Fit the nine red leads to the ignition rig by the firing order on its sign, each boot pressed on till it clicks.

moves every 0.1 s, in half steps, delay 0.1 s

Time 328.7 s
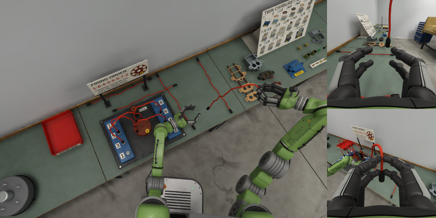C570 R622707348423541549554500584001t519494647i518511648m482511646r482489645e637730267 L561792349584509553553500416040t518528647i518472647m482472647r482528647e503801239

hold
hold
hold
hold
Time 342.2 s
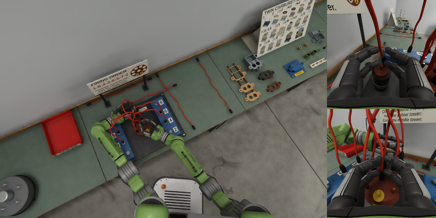C570 R479799328414517548549500587001t519495646i518512649m482511646r482490645e580796237 L461800357572517568569500427018t518518646i518484646m482484646r482516646e467786256

Lt500501500
Lt500499500i500501500
L502498499
hold
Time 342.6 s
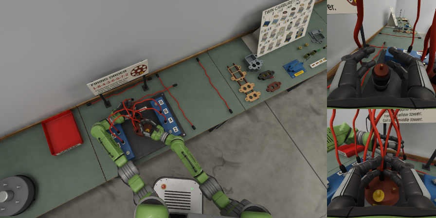C570 R479799328414517548549500587001t519495646i518512649m482511646r482490645e580796237 L461800357572517568569500427029t518523647i518477647m482478646r482522647e467786256

hold
hold
hold
hold
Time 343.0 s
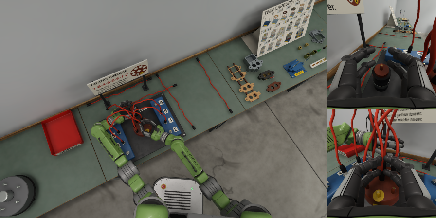C570 R479799328414517548549500587001t519495646i518512649m482511646r482490645e580796237 L461800357572517568569500427028t518522647i518478647m482478646r482522647e467786256

hold
hold
hold
hold
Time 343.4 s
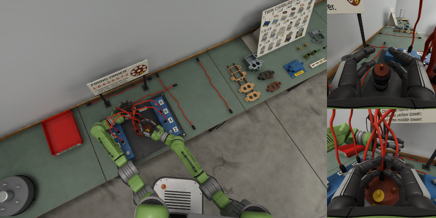C570 R479799328414517548549500587001t519495646i518512649m482511646r482490645e580796237 L461800357572517568569500427028t518522647i518478647m482478646r482522647e467786256

L506496498
L507494500t500497500i500503500m500502500r500497500
L507494500t500495500i500505500m500504500r500495500
L506494501t500495500m500504500
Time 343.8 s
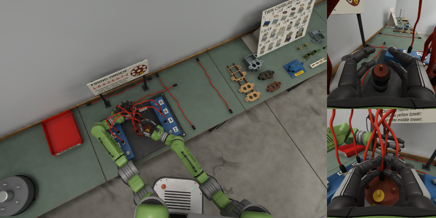C570 R479799328414517548549500587001t519495646i518512649m482511646r482490645e580796237 L462800358572517568569500427027t518522647i518478647m482478646r482521647e467786256

L504496499t500495500i500505500m500504500r500495500
L503496498t500495500i500505500m500504500r500495500
Lt500495500i500505500m500504500r500495500
Lt500495500i500505500m500504500r500495500
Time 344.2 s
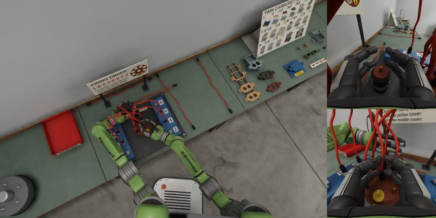C570 R479799328414517548549500587001t519495646i518512649m482511646r482490645e580796237 L462799358572517568569500427015t518515647i518484647m482483646r482516647e468786256

Lt500495500i500505500m500504500r500495500
Lt500495500i500505500m500504500r500495500
Lt500495500i500505500m500504500r500495500
Lt500495500i500505500m500504500r500495500
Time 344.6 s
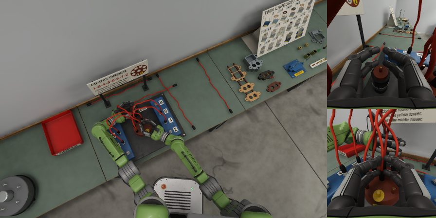C570 R479799328414517548549500587001t519495646i518512649m482511646r482490645e580796237 L462799358572517568569500427003t518509647i518490647m482487646r482510647e468786256

Li500505500m500505500r500495500
Lm500505500
Lm500505500
Lt500496499i500505498m500503499r500496499
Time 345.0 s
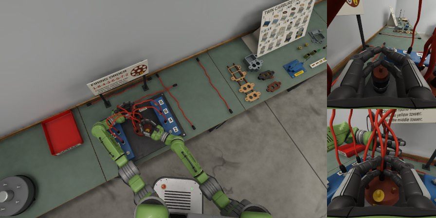C570 R479799328414517548549500587001t519495646i518512649m482511646r482490645e580796237 L462799358572517568569500427000t518506647i518493648m482492647r482506647e468786256

Lt500495498i500507497m500504498r500494497
Lt500496498r500495497
Lr500496498
Lt500496498r500495498
Lt500495498i500508497m500505498r500494498
Li500507497
Lt500496498
Lr500495498
Li500506497m500504498
Lm500505498r500495497
R503502498 L502500499i500506497
R503508498 L503510498
R503514498 L504522495t500497498
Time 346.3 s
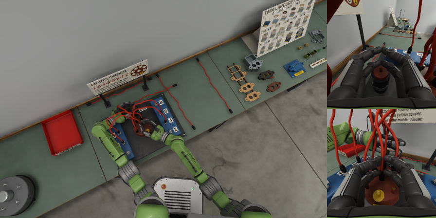C570 R479800328414517548549500587001t519495646i518512649m482511646r482490645e580796237 L462799358572517568569500427000t518506647i518493647m482492647r482505646e467786256

R503518498 L504526495
R503522498 L502528496t500496498m500503498
R503524498 L502528496
L499522496i500505498m500507497
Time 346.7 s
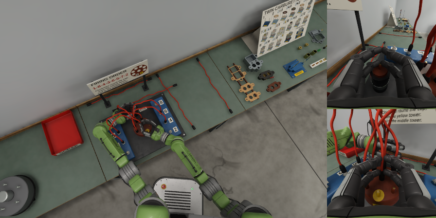C570 R479800328414515549549500587001t519495646i518512649m482511646r482490645e580797237 L463803358572516568569501427000t518506647i518494647m482489647r482505646e468787256

R502524499 L499520496t500496498r500494498
hold
hold
Lt500497498
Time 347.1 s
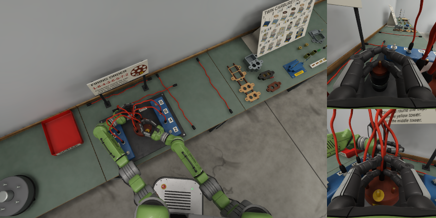C570 R479800328414515548549500587001t519495646i518512649m482511646r482490645e580797237 L463805357572517568569501427000t518506646i518494647m482487648r482506647e468788256

R502522499 Lm500510496r500493497
R502516499 L499500496i500504498
R503508498 L499496496
R503504498 L498494497r500493497
R502502499 L499492496
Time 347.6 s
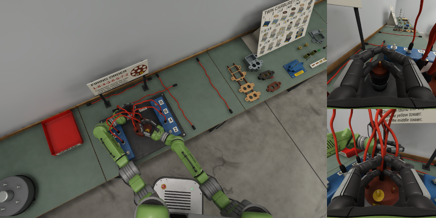C570 R479800328414516548549500587001t519495646i518512649m482511646r482490645e580797237 L463804357572517568569500427000t518506646i518494647m482487648r482506647e468788256

Lr500492497
R503502498 L499494496
hold
hold
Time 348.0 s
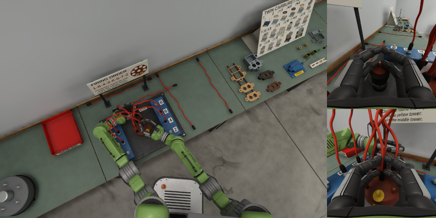C570 R479799328414517548549500587001t519495646i518512649m482511646r482490645e580796237 L463804357572517567569500427000t518506646i518494647m482487648r482506647e468788256

R503500498t499532477i500450459m500456467r500541470 Lt500499499i500502499m500509497r500494498
Rt499530479i500452463m500459470r500538473 Lt500506500i500495500m500503498r500502499
R504500499t500521486i500462474m500468480r500529482 L501496497t500514500i500487500m500496498r500510499
Rt500501497i500487491m500490495r500508496 Lt500515500i500484500m500494498r500513499
Rt500486500i500506497m500508500r500491501 Li500488500m500494498r500512499
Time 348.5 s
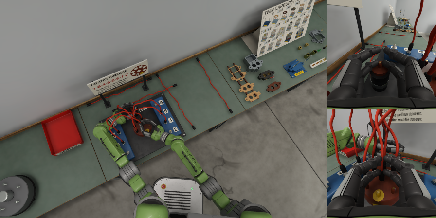C570 R479799328414517548549500587002t519494646i518512649m482511646r482490645e580796237 L463804357572517568569500427012t518515646i518487647m482486647r482510647e468788256

Rt499484501i500510498m500510500r500489501 Lt500504500i500494500m500495500r500507500
Rt499483502i500512499m500511500r500488501 Lt500500501i500499500m500498500r500502500
R502496499t500493501i500508501m500507501r500493501 Li500501500
Rt500499501i500502501m500502501r500498501 Lt500498500
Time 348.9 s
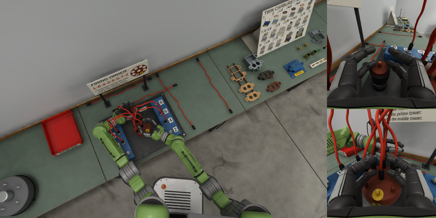C570 R480800328414518548549500587027t518478646i518521646m482521646r482479646e581796237 L463804357572517568569500427027t518522647i518479647m482481646r482519646e468787256

Rt500502500
Rm500499500 L502494496i500501500
Rr500501500 L499490496
L495482493
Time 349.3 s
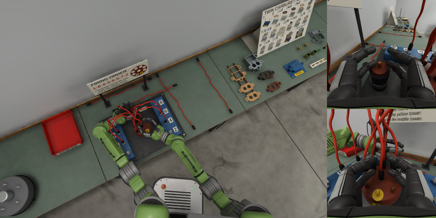C570 R480800328414518548549500587027t518479647i518521647m482521647r482478647e581796237 L463804357572517568569500427024t518520646i518480646m482481646r482519646e468787256

L492476488t500499500i500501500
L483470478
L471468469
L461468461
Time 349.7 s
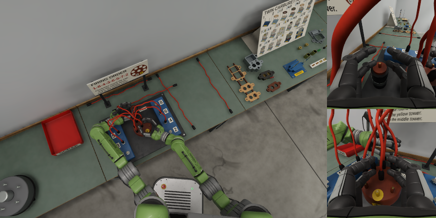C570 R480800328414518548549500587026t518479646i518521647m482521647r482478647e581796237 L459798354572517568569500427023t518519646i518481646m482481646r482519646e467787254

L456470453
L457476454
L460480459
L471484469
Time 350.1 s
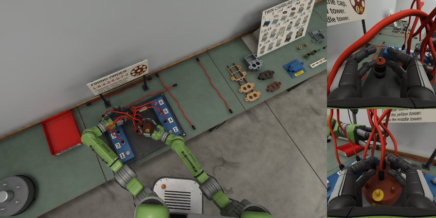C570 R480800328414518548549500587026t518479646i518521647m482521647r482478647e581796237 L450793345571517568569500428022t518519646i518481646m482481646r482519646e463785251

L484490480
L493494490
hold
L501498497
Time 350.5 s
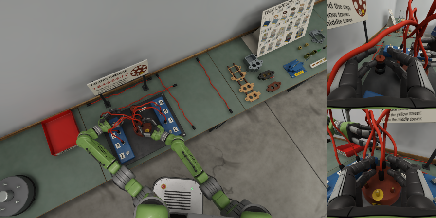C570 R480800328414518548549500587026t518479646i518521647m482521647r482478647e581796237 L446791341572517568569500427022t518519646i518481646m482481646r482519646e461783250

hold
hold
hold
hold
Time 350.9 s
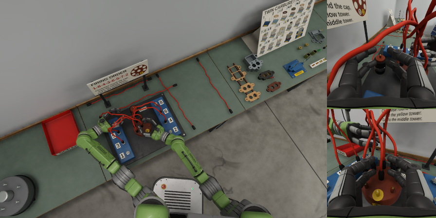C570 R480800328414518548549500587026t518479646i518521647m482521647r482478647e581796237 L446791341572517568569500427022t518519646i518481646m482481646r482519646e461783250

hold
hold
hold
R499500498
R497502499t500502500i500497500m500497500r500504500
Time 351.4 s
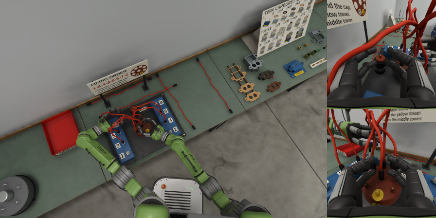C570 R480800328414518548549500587026t518479646i518521647m482521647r482478647e581796237 L446791341572517568569500427022t518519646i518481646m482481646r482519646e461783250

Rt500505500i500494500m500495500r500506500
R499500498
Rt500505500i500494500m500495500r500506500 Li500500501
R501498497t500505500i500494500m500495500r500506500
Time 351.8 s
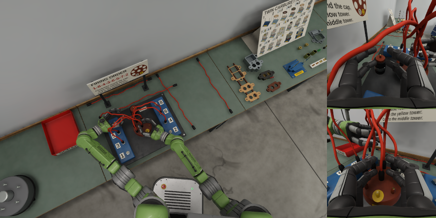C570 R479800328414518548549500587018t518483646i518517647m482517647r482483647e580796237 L446791341572517568569500427022t518519646i518481646m482481646r482519646e461783250

Rt500505500i500494500m500495500r500506500
Rt500505500i500494500m500498500r500501499
Rt500505500i500494500m500500499r500500499
Rt500505500i500494499m500500499
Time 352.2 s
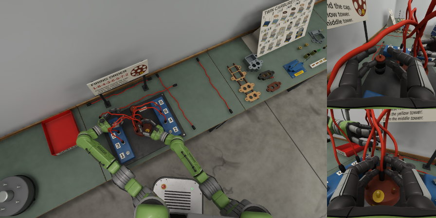C570 R479800328414518548549500587006t518488646i518511647m482515647r482486648e580796237 L446791341572517568569500427022t518519646i518481647m482481646r482519646e461783250

Rt500505500i500493499
Rt500506500i500492499 Li500500499
Rt500502499i500496498r500502499
Rt500511495i500483492m500486495r500516494
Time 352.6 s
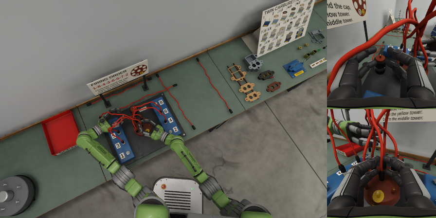C570 R479800328414518548549500587002t518491648i518509648m482515647r482485647e580796237 L446791341572517568569500427022t518519646i518481647m482481646r482519646e461783250

Rt500518491i500474486m500477490r500524489
Rt500517492
hold
Rt500516492i500474486m500478490r500522489
Ri500473485m500477489r500523488
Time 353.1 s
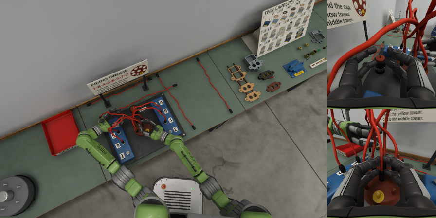C570 R479800328414517548549500587000t518494647i518509648m482513646r482488646e580796237 L446791341572517568569500427022t518519646i518481646m482481646r482519646e461783250

Rt500517491i500472485r500524488
Rt500518491i500471484m500476488r500525488
Rt500518490i500470483m500475488r500526487
Rt500519490i500469482m500474487r500527486
R503492498t500520489m500473486
R503484498i500468481m500472486r500528485
R503476498t500522488i500466479m500470484r500530483
R503468498t500524485i500462475m500466480r500534479
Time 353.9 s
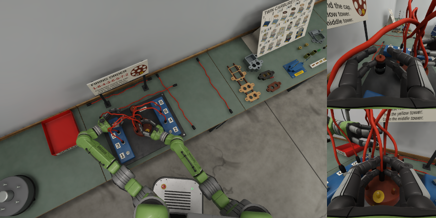C570 R479800328414518548549500587000t518494646i518508648m482513646r482488646e580796237 L446792341572517568569500427022t518519646i518481646m482481646r482519646e461783250

R503462498t500527483i500459471m500463477r500537476
R502470496t500529481i500456467m500460473r500540472
R502488496r500540472
R500486500
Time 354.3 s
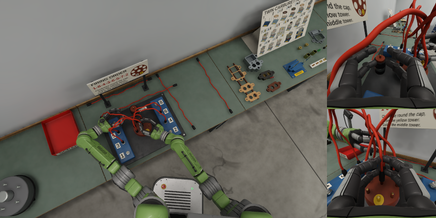C570 R479794328414517548549500587000t518495645i518508647m482512646r482489646e580794237 L446791341572517568569500427022t518519646i518481646m482481646r482519646e461783250

R502488499
R501486497
R502488496
R502492496
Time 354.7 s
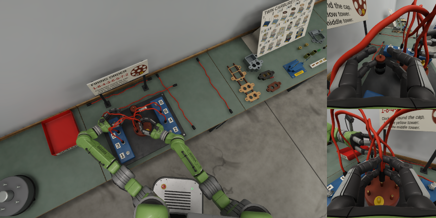C570 R479791328414518548549500587000t518496645i518508647m482512646r482489646e580793238 L446791341572517567569500427022t518519646i518481646m482481646r482519646e461783250

hold
hold
hold
R502498499
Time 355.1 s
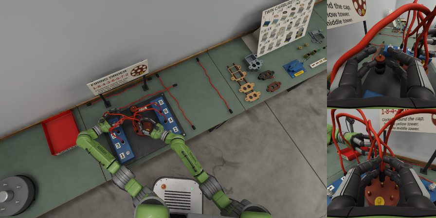C570 R479790328414518548549500587000t518496645i518508647m482512646r482489646e579793238 L446791341572517568569500427022t518519646i518481646m482481646r482519646e461783250

hold
hold
R526492485
R550488471t500526484i500459471m500462476r500537476
